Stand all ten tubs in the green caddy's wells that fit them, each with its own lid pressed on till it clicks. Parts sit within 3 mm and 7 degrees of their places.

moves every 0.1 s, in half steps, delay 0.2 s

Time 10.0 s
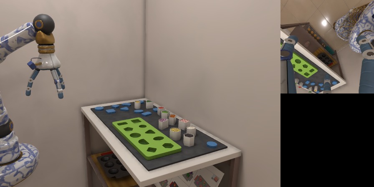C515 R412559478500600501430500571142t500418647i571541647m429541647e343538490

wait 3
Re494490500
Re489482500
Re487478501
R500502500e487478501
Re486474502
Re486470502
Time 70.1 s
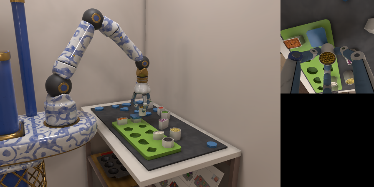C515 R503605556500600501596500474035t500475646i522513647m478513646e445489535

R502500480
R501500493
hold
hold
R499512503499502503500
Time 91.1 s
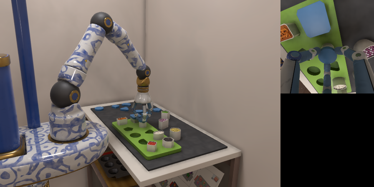C515 R502616551499600499594501466040t500474646i524514646m474515646e459495517

hold
hold
R500506500
R500514500
R500516500
R500518500
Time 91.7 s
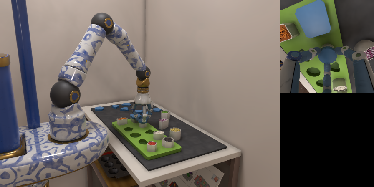C515 R502618552499600500594501466040t500474646i523514646m474515646e459496517

Ri480489491m522488490
hold
R500504500i480487490m522488491
R500496500
R500496500
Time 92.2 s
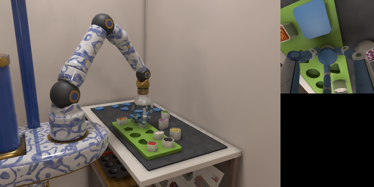C515 R502618552499600500594501466040t500474646i523514645m474515645e460496518

hold
hold
R500498500t500509497i488493496m513493496
R500496500t500501500i499499500m501499500
Rt500499500i501500500m499500500
R500496500t500499500i501500500m499501500
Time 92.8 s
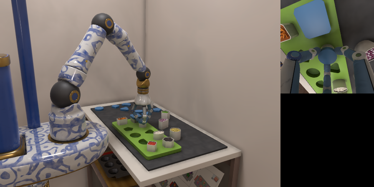C515 R502617552499600499594501466042t500473646i524514646m473515646e459496517

R500486500t500498499i501501499m499501499
R501476502t500498499i501501499m498501499
R502472514t500497500i503502500m497502500
R505476533t500496500
R509486559500502500500t500496501i503501501m499500501
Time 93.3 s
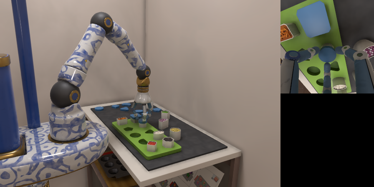C515 R503613553499600500594501466048t500470646i527516646m470517646e458494516

R511496580m501500500
R514500598499502498500i502501500
R517500610t500499500m501500500
R516502614502502499500
R518502614
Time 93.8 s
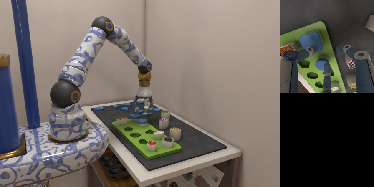C515 R505611572499600499594500465053t500466647i530517646m470518646e459504527

R517500610504502498500
R514502604
R513504585501502497500
R512506562
R508510536
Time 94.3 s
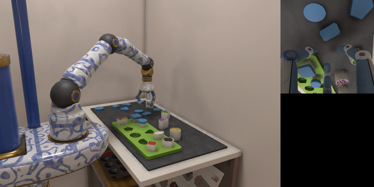C515 R510612602500600499593500463054t500465647i530518646m470518646e464524541

R502514516
R500510506
R501504502
hold
hold
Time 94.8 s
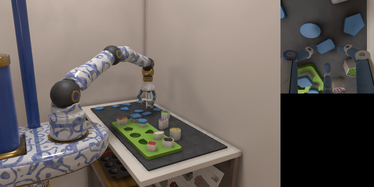C515 R511614607500600499593500463054t500465647i530518646m470518646e465531543

R501512497
R501526497502502499500
R501536497
R499540498
R500540500
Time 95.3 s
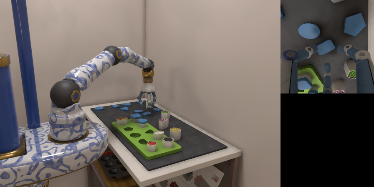C515 R511618607500600500592500462054t500465647i530518646m470518646e465532544

R500536500
R500528500
R499518498
R500508500
hold
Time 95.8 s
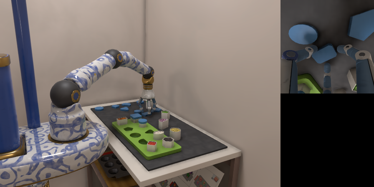C515 R511627607500600500592500462054t500465647i530518646m470518646e466536545

hold
Rt500503500i498499500m502499500
Rt500505500i497498500m503498500
Ri497498500m503498500
Rt500505500i497498500m503498500
Rt500505500i497498500m503498500
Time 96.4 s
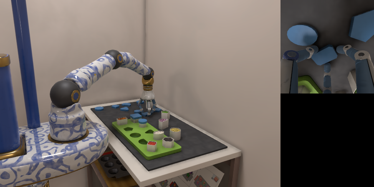C515 R511627607500600500593500462047t500469647i527516646m473516646e466537545

Rt500505500i497498501m503498501
R502502499500500500500t500501499i496498500m501499500
Rt500504499i497498499m503498499
Rt500507497i493496497m507496497
R499502498t500510497i491496496m510495496
R499500498t500509497
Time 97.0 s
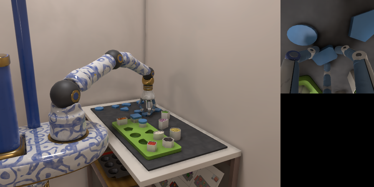C515 R511627607500600500592500462041t500471646i524514646m475515646e466537545

R496488495
R490472487
R476444469500504500500m508494497
R464422450500506500500
R449412428500508500500
R437412414498508501500
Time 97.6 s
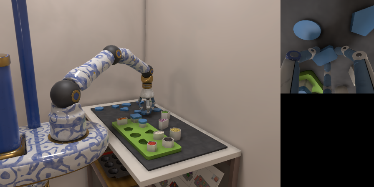C515 R506617601501600501592500460040t500472646i524514646m475515646e461522541

R431430405498510501500
R430454403498510501500
R430476403496510502500
R431490405496510502500
R437498414498510501500
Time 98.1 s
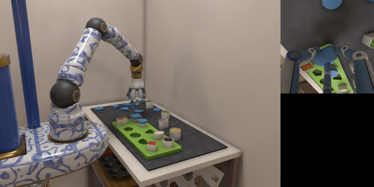C515 R489602576501600502588500452040t500472646i524514646m475515646e447494522

R446500427498508501500
R464500448496506502500
R478500468496504502500
R490500487
R496500495
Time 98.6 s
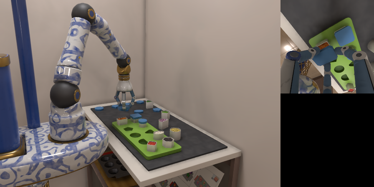C515 R477602560501600501585500447040t500472646i524514646m475515646e440486510

hold
hold
R500514504499500503500
R499530509
R499544509499500503500
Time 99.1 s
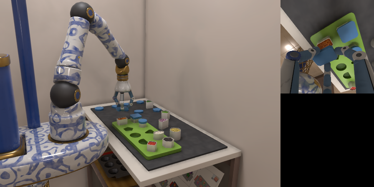C515 R476604560500600500584500446040t500472646i524514646m475515646e440486511

R499548503
R500540500498502501500
R500528500t500507498i494495498m509493497
R500518500
R499514498
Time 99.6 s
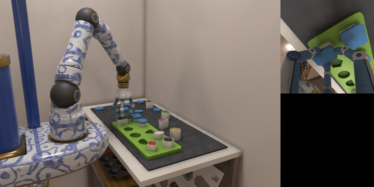C515 R476614561499600498584500446040t500472646i524514646m475515646e443491519

R500510500
R500508500
R500504500
hold
hold
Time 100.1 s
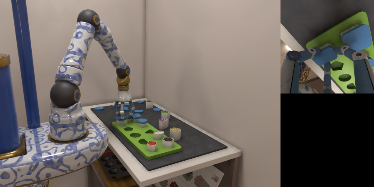C515 R476616561499600498584500446040t500472646i524514646m475514646e444492520

R500502500t500512496i487493495m514490494
R500506500t500517493i481490491m519486489
R500508500t500518493m520486489
R500510500
R500514500i483490492
R500518500
R500518500
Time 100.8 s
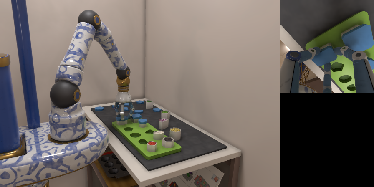C515 R476618561499600499584500446038t500473646i522513645m476514645e445493521

Ri483489492m520488491
R497506499
R497498499
R497496499
hold
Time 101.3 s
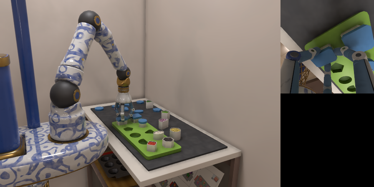C515 R476618561499600499584500445037t500473646i521513644m476515645e445493521

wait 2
Rt500508497i491495497m510493496
R500498500t500500499i499500500m501500500
R500496500t500499500i501500500m499500500
R500494500t500499500i501500500m499501500
R500488500500498500500t500499500i501501500m499501500
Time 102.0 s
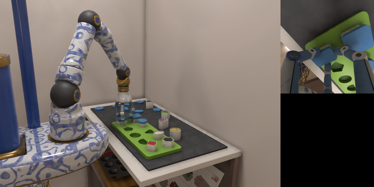C515 R476618561499600498584500446041t500471646i523514645m475516646e444493521

R504478498500494500500t500498500i502501500m498501500
R517470500502484499500t500495500i505503501m496501500
R533468502502470499500t500495500i505502501
R554480504500452500500i505502501
R567492505500436500500m498500500
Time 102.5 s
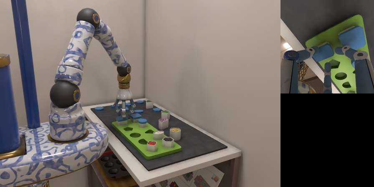C515 R480612561500600499590500456050t500466646i527516646m471518646e445490517

R569500504502436499500
R561500506502442499500
R545500503502458499500
R527500502502474499500
R513500501502486499500
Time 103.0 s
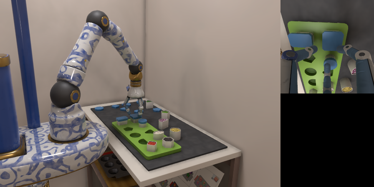C515 R496611562500600500600500508054t500465646i530517646m469518646e456494517

hold
R500500500500500500500
hold
hold
B500503500
B500508500
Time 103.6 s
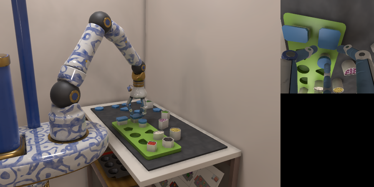C515 R497611562500600500599500512054t500465646i530517646m469518646e457494517

B500514500
B500520500
B500526500
B500532500
B500537500
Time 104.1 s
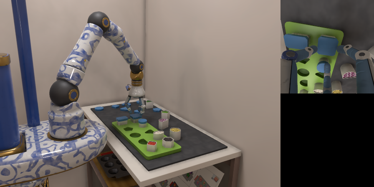C515 R493611570500600500599500512054t500465646i530517646m469518646e453494524

B500541499
B500544499
B499547500
B499549500
B500551500
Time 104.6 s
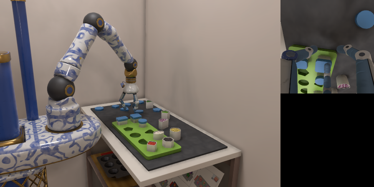C515 R482611592500600500599500512054t500465646i530517646m469518646e443494544

B500552500
B500553500
B500551500
B500550500
B500548499
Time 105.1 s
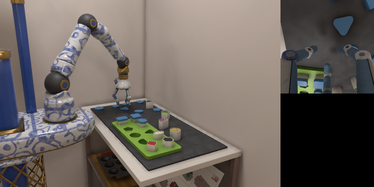C515 R471611614500600500599500512054t500465646i530517646m469518646e431494568

B500545499
B500541500
B500537500
B500533500
B499527500
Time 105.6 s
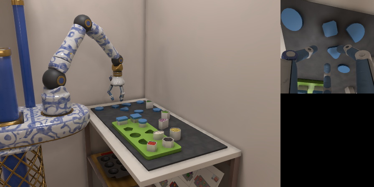C515 R461611634500600500599500512054t500465646i530517646m469518646e421494589

B499521500
R499498498 B500515500
B501509500
hold
hold
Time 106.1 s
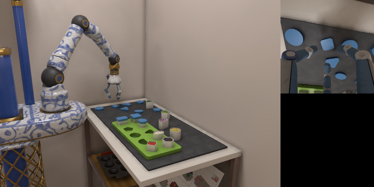C515 R456611644500600500599500512054t500465646i530517646m469518646e416494598

hold
hold
hold
hold
R501516497
